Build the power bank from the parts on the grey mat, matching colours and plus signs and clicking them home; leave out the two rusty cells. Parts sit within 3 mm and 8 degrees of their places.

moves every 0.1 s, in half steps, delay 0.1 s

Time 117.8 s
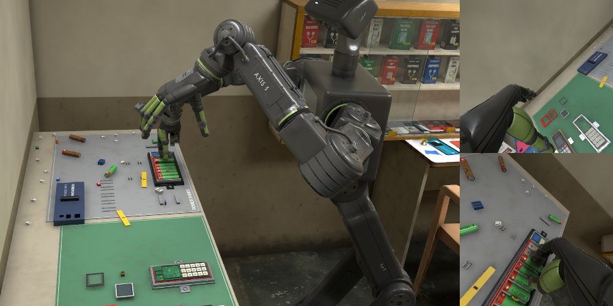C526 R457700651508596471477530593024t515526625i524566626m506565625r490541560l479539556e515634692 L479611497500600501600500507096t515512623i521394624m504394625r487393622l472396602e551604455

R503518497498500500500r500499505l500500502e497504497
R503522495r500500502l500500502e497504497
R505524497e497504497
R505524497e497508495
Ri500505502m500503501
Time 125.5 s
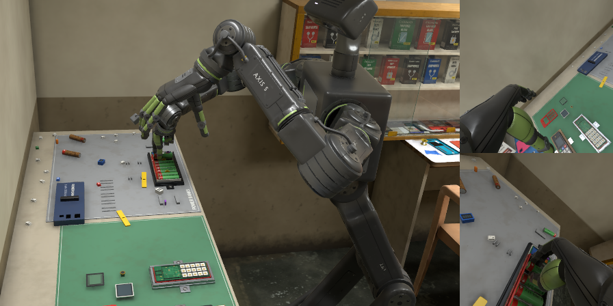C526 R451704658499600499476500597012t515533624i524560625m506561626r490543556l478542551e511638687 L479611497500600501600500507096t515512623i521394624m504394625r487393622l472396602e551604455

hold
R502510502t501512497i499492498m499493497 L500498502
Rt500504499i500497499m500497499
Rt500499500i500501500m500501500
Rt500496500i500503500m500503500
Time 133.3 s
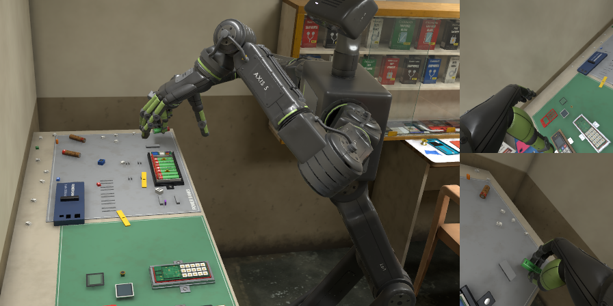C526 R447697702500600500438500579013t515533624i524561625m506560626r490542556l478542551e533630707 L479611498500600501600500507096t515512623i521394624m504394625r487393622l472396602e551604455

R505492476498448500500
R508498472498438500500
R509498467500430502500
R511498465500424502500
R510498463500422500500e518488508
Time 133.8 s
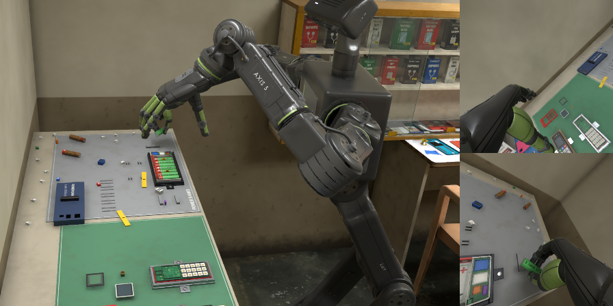C526 R448696694500600500406500534013t515533624i524561625m506560626r490542556l478542551e541627711 L479611498500600501600500507096t515512623i521394624m504394625r487393622l472396602e551604455

R509498465500426500500e505490503
R507496466500430500500
R509498467500430500500
R507496468500428500500
R509496465500428500500
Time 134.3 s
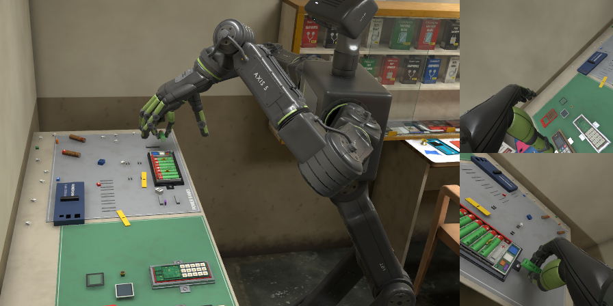C526 R450696685500600500406500467013t515533624i524561625m506560626r490542556l478542551e543626711 L479611498500600501600500507096t515512623i521394624m504394625r487393622l472396602e550604455

R510498461500424500500
R510498461500420500500
R509498459498418500500
R510498461498420500500e442514470
R508498463500424500500e443510465
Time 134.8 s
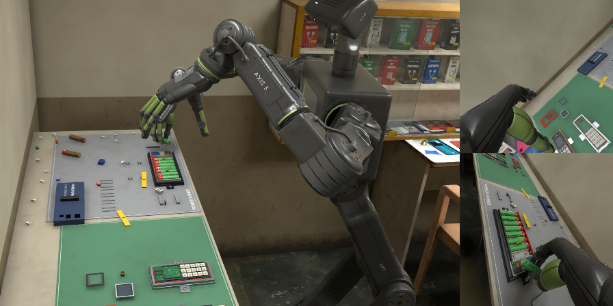C526 R452697675500600499451499413013t515533624i524561625m506560626r490542556l478542551e535630707 L479611498500600501600500507096t515512623i521394624m504394625r487393622l472396602e550604455

R507494466500430502500
R508496470500438500500
R507498476500446500500
R508498480502456500500
R506502482502466500500
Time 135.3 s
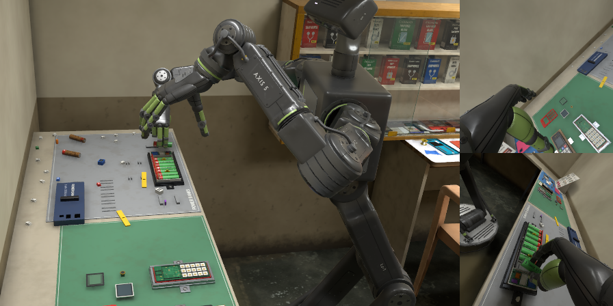C526 R453696667500600499508499400013t515533624i524561625m506560626r490542556l478542551e522633698 L479611498500600501600500507096t515512623i521394624m504394625r487393622l472396602e551604455

R503510487500476500500
R503518493500484500500
R503518497
R504514499
hold
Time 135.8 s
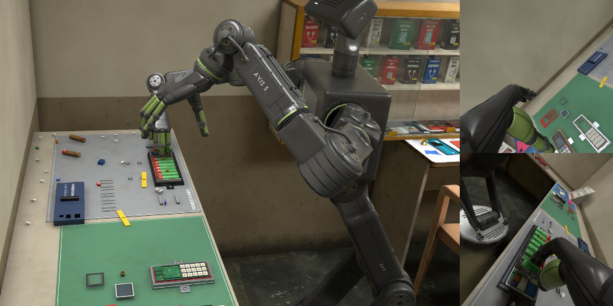C526 R454700665500600500525500403013t515533624i524561625m506560626r490542556l478542551e517636693 L479611498500600501600500507096t515512623i521394624m504394625r487393622l472396602e551604455

hold
hold
R500504498500498500500
R500510498502494498500
R502514498
R502512500
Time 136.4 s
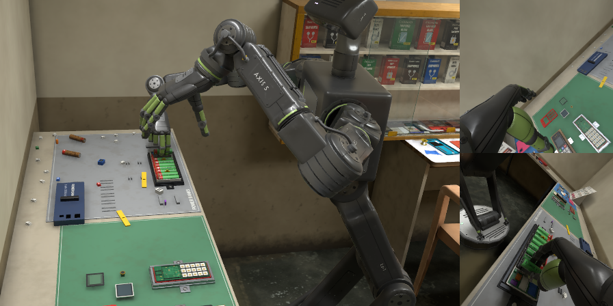C526 R454702665501600500526500404013t515533624i524561625m506560626r490542556l478542551e515637692 L479611498500600501600500507096t515512623i521394624m504394625r487393622l472396602e551604455

R502508502
R504504499
R504504499
Rt501514496i499494498m500494497r500501500
R502506500t500505499i500498500m500498500r500501500
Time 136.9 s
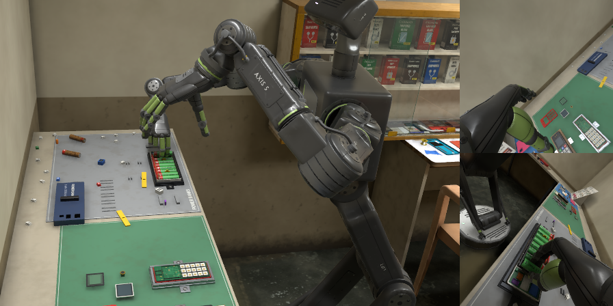C526 R454704665501600500527500404012t515532625i524560625m506560625r490542556l478542551e515638691 L479611498500600501600500507096t515512623i521394624m504394625r487393622l472396602e551604455

Rt500499500i500501500m500501500r500499500
Rt500498499i500504500m500504500r500499500
Rt500498499i500505500m500505500
hold
R504504499i500505501
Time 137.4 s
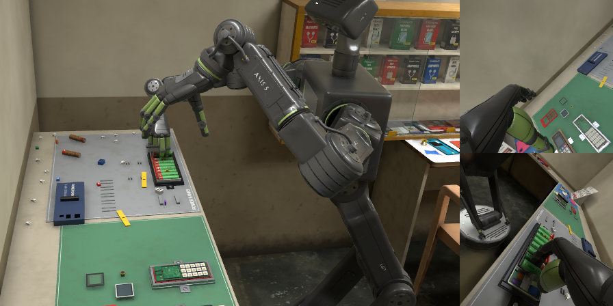C526 R454704665501600500527500404017t515529624i524561625m506561624r490542556l478542551e515638691 L479611498500600501600500507096t515512623i521394624m504394625r487393622l472396602e550604455

Rm500505502
Ri501506501
R503496497m500505502
R503486497502500502500i501506502m500506503
R500478502518502506500i501506501
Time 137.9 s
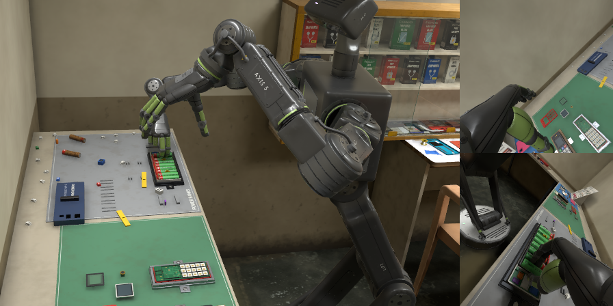C526 R454704665501600500527500404020t515528624i524564625m506564625r490542556l478542551e515638691 L479611498500600501600500507096t515512623i521394624m504394625r487393622l472396602e550604455

R499476506533502509500i500504501m500502501e508468517
R500480508539502512500i500498500m500499499r500499504l500499501e503464514
R498488509537502512500m500498499l501498505
R499502506522502507500i500497499m500498499r500499507l500498504
R501512504l501499506
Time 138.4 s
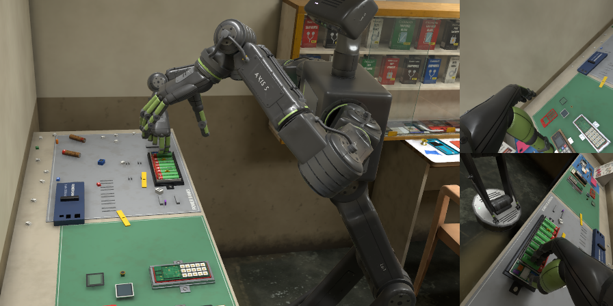C526 R452700668492595529524530408023t515528624i524566626m506566626r490541559l478540554e517631695 L479611497500600501600500507096t515512623i521394624m504394625r487393622l472396602e551604455

R503518503t500501500r500500504
R501522506r500500502l501499503
R501526506i499501501r500500502
R500526508i500503502l500500501
R501518506i500505502m501504502
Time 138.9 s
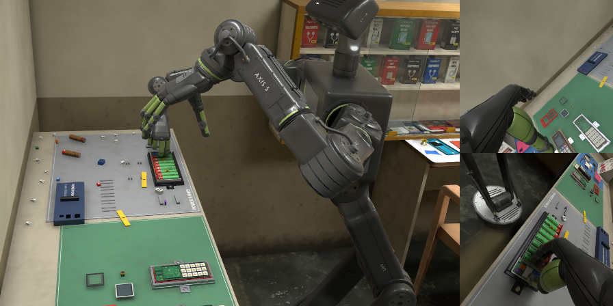C526 R452703668492595529523530408016t515529624i523560624m506561623r490540565l479539559e517632695 L479611497500600501600500507096t515512623i521394624m504394625r487393622l472396602e550604455

R501518506i500507502m501506502
Ri500508502m501507503
Ri501510502
R501512506i501511503m501508504
R503488505i501512503m501509504
R503464503i501512503m501509504
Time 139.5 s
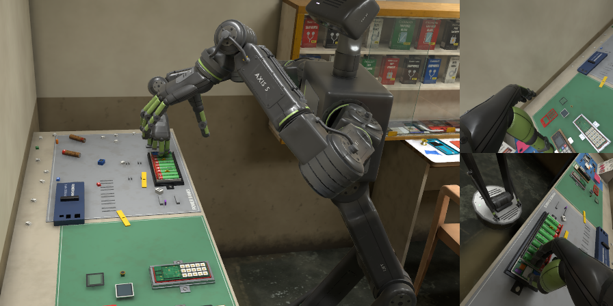C526 R452703668491595529523530408017t515529624i523560624m506562623r490540566l479539559e517632694 L479611497500600501600500507096t515512623i521394624m504394625r487393622l472396602e550604455

R502466500i501509502m500505502
Ri500498499m499497499
Ri500494498m499495498
R504496499i500493498
hold
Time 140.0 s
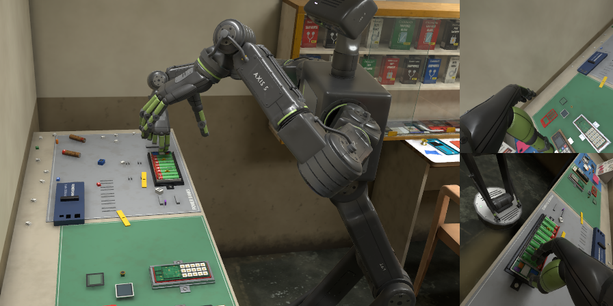C526 R452698669492595530523531408023t515529624i524568626m506567626r490540566l479539559e517630696 L479611498500600501600500507096t515512623i521394624m504394625r487393622l472396602e551604455

Rt500496501i500505501m500496497
Rt500483503i498519503m499484486
Rt500469501i494531501m499478467
Rt500466498i495531498m500483461
Rt500475496i494521496m501494469
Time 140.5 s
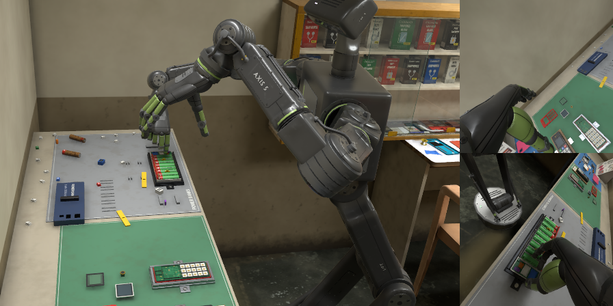C526 R452698669492595530523531408039t515512627i522585628m505548608r490540566l479539559e517630696 L479611498500600501600500507096t515512623i521394624m504394625r487393622l472396602e551604455

Ri496510497
Rm501500494
Rm500501496
R502498498t500510501i499494501
R504498483t500516501i499489502
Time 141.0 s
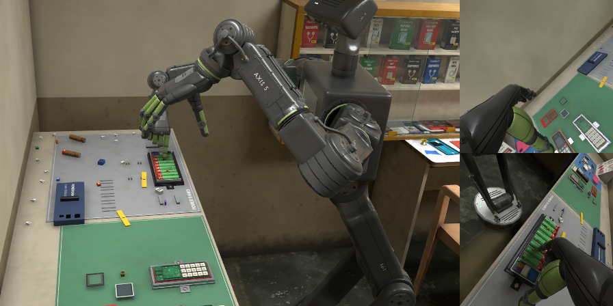C526 R452698669492595530523531408071t515488623i516606624m506543576r490540566l479539559e517630696 L479611498500600501600500507096t515512623i521394624m504394625r487393622l472396602e551604455

R508498461496502499500t500515498i500487501
R512498434491504498500t500511493i500488494
R515498411489504498500t501512486i500489490e485500487
R518498387487506497500t501510485i501488483
R519496373485508497500t501511489i501489487
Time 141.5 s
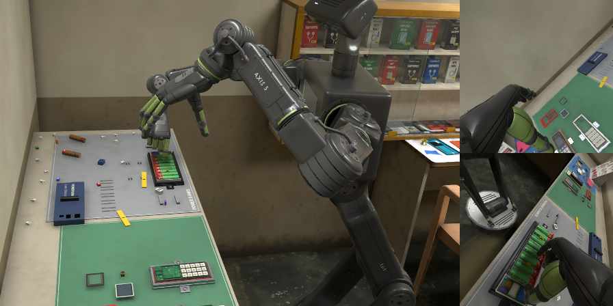C526 R454698655494597525522526406039t515510617i515585620m506543575r490540566l479539559e516631694 L479611498500600501600500507096t515512623i521394624m504394625r487393622l472396602e551604455

R520498369483508498500t501511495i501490493
R520498369483508498500t501510499i501491499
R522498368483508498500t500501500i500499500e471514461
R521498371483506498500t500501499i501498499m500500498r500500499l500500499e470510457
R520498385485506499500t501504500i501495500m500500499r500500501l501500500
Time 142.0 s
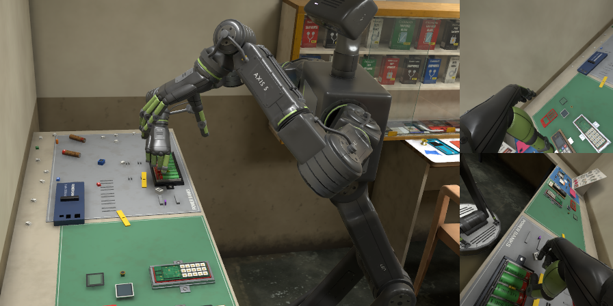C526 R460698619498599511515511402017t517524607i517570608m506543575r490540566l479539559e509635686 L479611497500600501600500507096t515512623i521394624m504394625r487393622l472396602e550604455

R517502400487506499500t500499499i501495499r500499500
R513516428490504500500t500501500i500497500m500500501r500500501l500500501
R510530453492502500500i500499500
R505522478t500505499i500496499m500500498r500501498l500500498
R503506495t500500499i500499500m501500500r500500499l501500500
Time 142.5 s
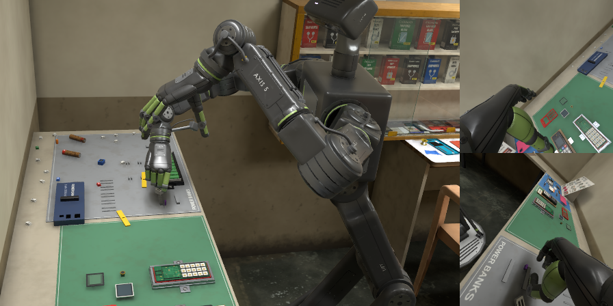C526 R463702594500600501511501401014t517526606i518566607m506543574r490540566l479539560e504640676 L479611497500600501600500507096t515512623i521394624m504394625r487393622l472396602e551604455

Rt500503499i500496499m500500499r500500499l500500499
Rt500500501i500501501m500500502r500500501l500500501
Rt500502500i500498500m499500500
Rt501500501i500502501m500500501r500500501
hold
R501498506
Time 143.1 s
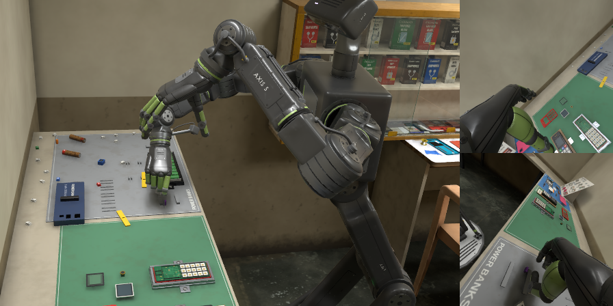C526 R464703594500600500511500401010t517529606i518564608m506543574r490540566l479539559e504641675 L479611497500600501600500507096t515512623i521394624m504394625r487393622l472396602e551604455

hold
hold
hold
R505514497500494500500
R507528494498488500500
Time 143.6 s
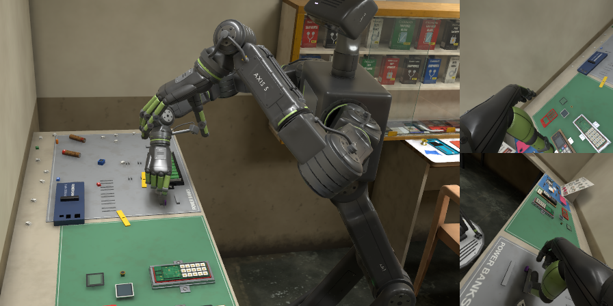C526 R463703594500600500512500401010t518529606i518565608m506543574r490540566l479539559e504641676 L479611497500600501600500507096t515512623i521394624m504394625r487393622l472396602e551604455

R505536497
R502534500
R502528502e498508490
R501518504
R500508502
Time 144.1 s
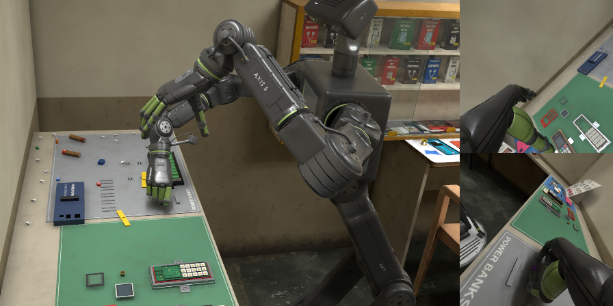C526 R464712593500600500516500401010t518529606i518565608m506543574r490540566l479539559e504645673 L479611497500600501600500507096t515512623i521394624m504394625r487393622l472396602e551604455

R502504502t499505500i500495500
hold
Rt500504500i501495500
Ri501495500
Rt500501500i500495500
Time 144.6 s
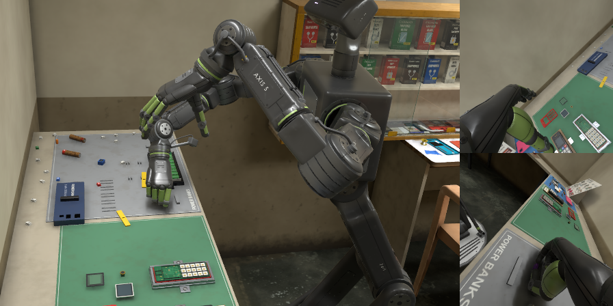C526 R464713593500600500516500401003t517533607i518560608m506543574r490540566l479539559e504645672 L479611497500600501600500507096t515512623i521394624m504394625r487393622l472396602e551604455

Rt500502500i500495500
Rt500500499i500499499
Rt501502497i501497497m500500498r500500498l500500498
Rt501505496i501495496m500500497r500500497l501500497
Rm500500497r500500497
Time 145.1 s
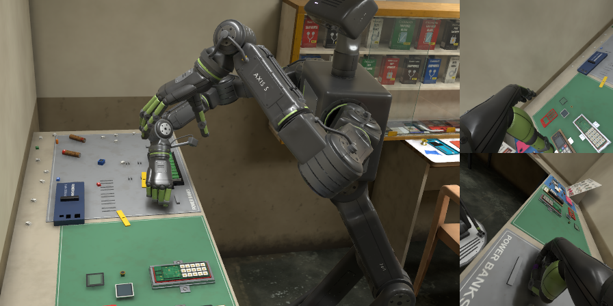C526 R464713593500600500516500401001t518534605i519557607m506543573r490540565l478539558e504645672 L479611497500600501600500507096t515512623i521394624m504394625r487393622l472396602e551604455

Rt500505499i501494498m500500497r500500497l501501497
Rm500500497r500500497
Rt500505498m500500497r500500497l500500498
Ri501494497m500500497r500500497l500500498
hold
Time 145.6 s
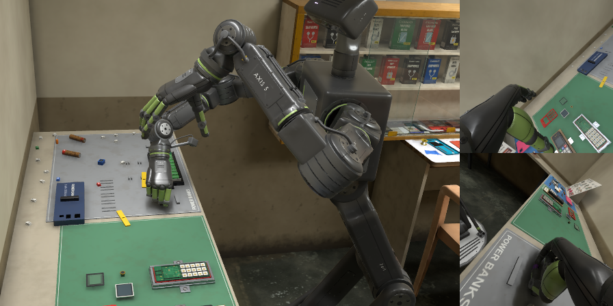C526 R464713593500600500516500401001t517534606i519557608m506543568r490540560l479540554e504645672 L479611497500600501600500507096t515512623i521394624m504394625r487393622l472396602e551604455

R502492502m500500497r500501497l500501498
R502468502
R500442502
R500430502m500501498r500501499l500501499
R502434502
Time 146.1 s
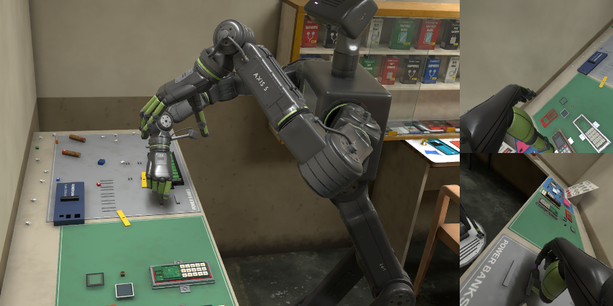C526 R464705593500600500516500401001t517534606i518557608m507543565r490541557l479541552e504643674 L479611497500600501600500507096t515512623i521394624m504394625r487393622l472396602e551604455

R502458500
R502484502m500501499r499501499
hold
hold
R502498502500498500500
B500496503
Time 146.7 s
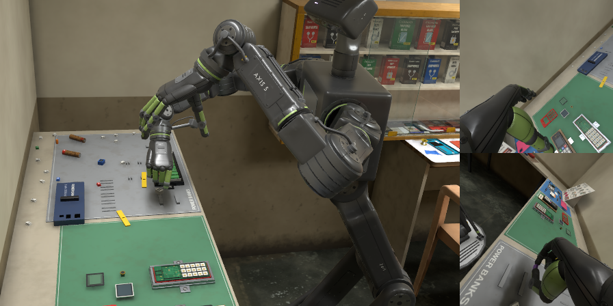C526 R464698593500600500516500401002t517534606i518557608m506545563r490542556l478542551e503639675 L479611497500600501600500507096t515512623i521394624m504394625r487393622l472396602e551604455

R502498502500500500500 B500488509
B501478516
B502469522
B502461527
R499500506 B502454533
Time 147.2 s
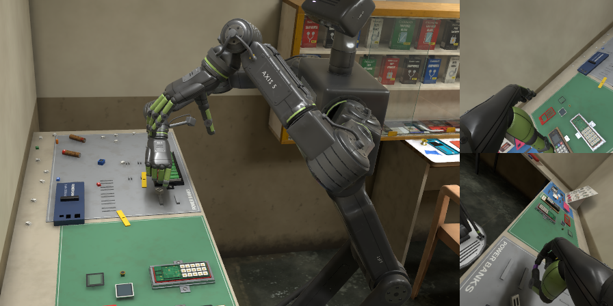C526 R462698597500600500522500402002t517534606i518557608m506545563r490542556l478542551e498639680 L482611502500600501599500513096t515512623i521394624m504394625r487393622l472396602e555603462

B503448537
B504443541
B505440544
B505436547
B505434548
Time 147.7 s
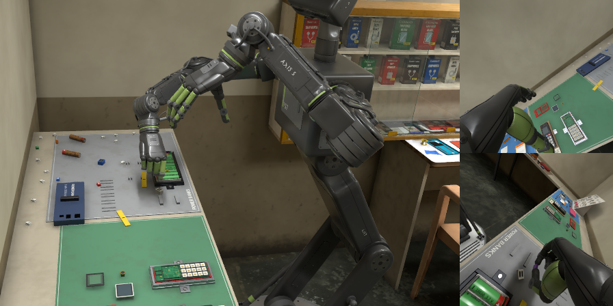C526 R456698608500600500537500407002t517534606i518557608m506545563r490542556l478542551e480639695 L490611517500600501596500527096t515512623i521394624m504394625r487393622l472396602e567604487

B505434548
B505435547
B505436546
B504440543
B504444540
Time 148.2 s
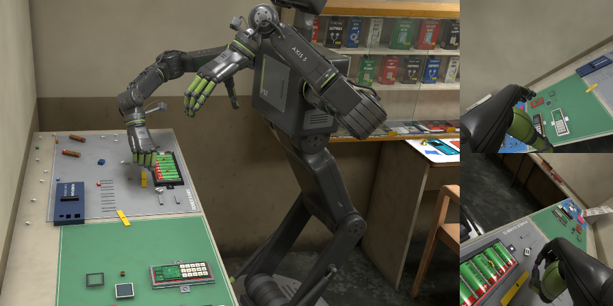C526 R446698620500600500553500415002t517534606i518557608m506545563r490542556l478542551e454639709 L496611537500600501590500544096t515512623i521394624m504394625r487393622l472396602e578604521

B503450536
B503456532
B502464526
B501472521
B501480514
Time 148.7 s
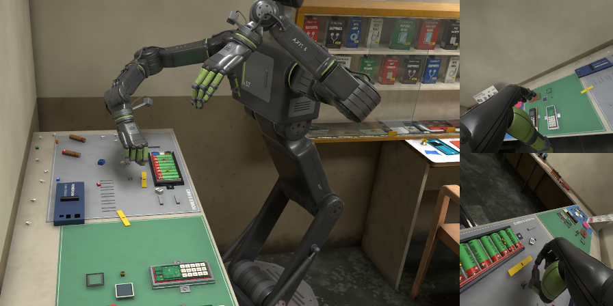C526 R438698627500600499563499422002t517534606i518557608m506545563r490542556l478542551e434639717 L497611551500600500584500555096t515512623i521394624m504394625r487393622l472396602e581604546

B501489508
hold
hold
hold
hold
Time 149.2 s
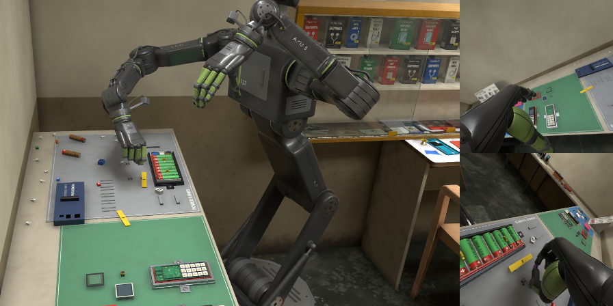C526 R437698628500600500564500423002t517534606i518557608m506545563r490542556l478542551e430639718 L498611552500600501583500557096t515512623i521394624m504394625r487393622l472396602e582604552

hold
hold
hold
hold
hold
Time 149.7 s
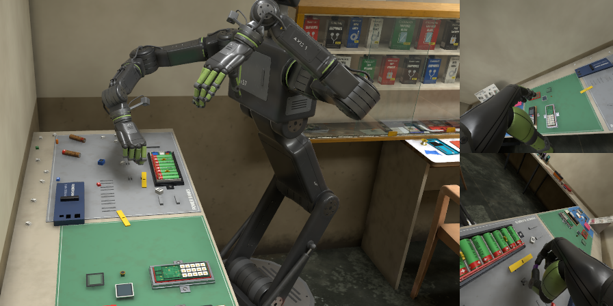C526 R437698628500600500564500423002t517534606i518557608m506545563r490542556l478542551e430639718 L498611552500600501583500556096t515512623i521394624m504394625r487393622l472396602e582604552

R508498517500490500500
R516498535500478500500
R525498558500462500500
R533498577500448500500t500504499i501493496
R538498590500440500500
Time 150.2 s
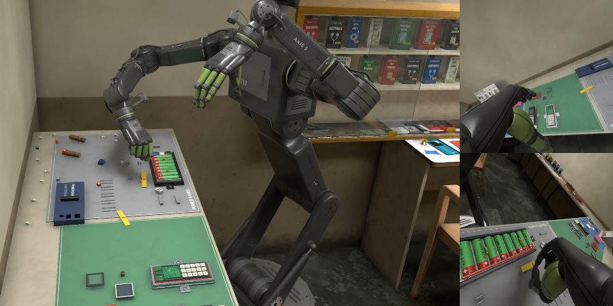C526 R441698637500600500579500438002t517534606i518557608m506545563r490542556l478542551e430639722 L498611552500600501583500556096t515512623i521394624m504394625r487393622l472396602e582604552

R542498597500434500500e502494536
R544498599502432500500e501490533
R544496599502432500500e503492532
R543498593502436498500e504496530
R537500584502442498500e504494526
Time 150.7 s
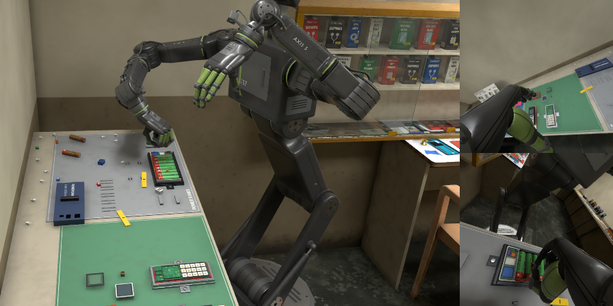C526 R452698662499600499600501495002t517534606i518556608m506545563r490542556l478542551e431638732 L498611552500600501583500556096t515512623i521394624m504394625r487393622l472396602e582604552

R529512565502454500500
R520524543502470500500
R511526524502486500500
R502518510500496500500
R500510502
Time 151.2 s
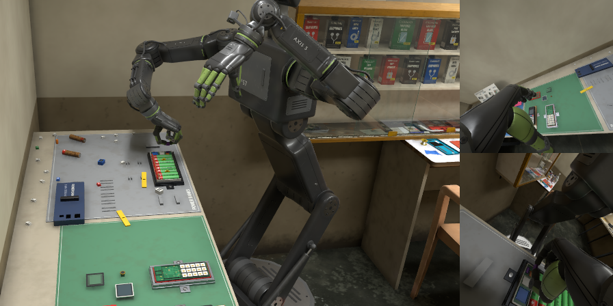C526 R458702675500600500597500525002t517534606i518556608m506545563r490542556l478542551e432639737 L498611552500600501583500556096t515512623i521394624m504394625r487393622l472396602e582604552

hold
hold
hold
R500508502498504498500
R498518502497508497500
R499518504
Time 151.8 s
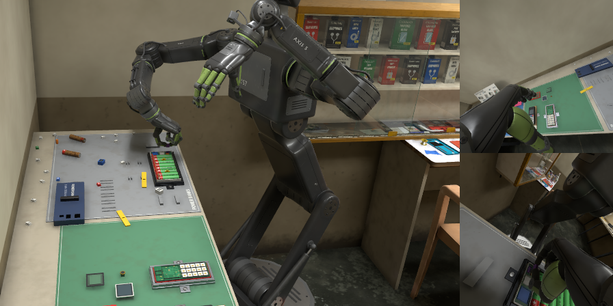C526 R458704675501600499597500524002t517534606i518556608m506545563r490542556l478542551e432640737 L498611552500600501583500556096t515512623i521394624m504394625r487393622l472396602e582604552

R501512504500502498500
R502508502
R504506499
R504504499
R504504501
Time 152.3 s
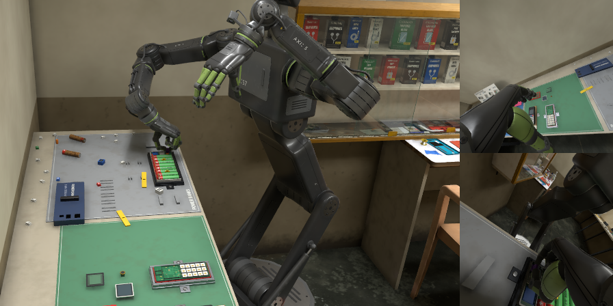C526 R458708675502600499598498521002t517534606i518556608m506545563r490542556l478542551e433641738 L498611552500600501583500556096t515512623i521394624m504394625r487393622l472396602e582604552

R502504502
R502502502t501504498i501495497
Rt500501499i500498499
R500500502t500499500i500501500
Rt500496501i500503500
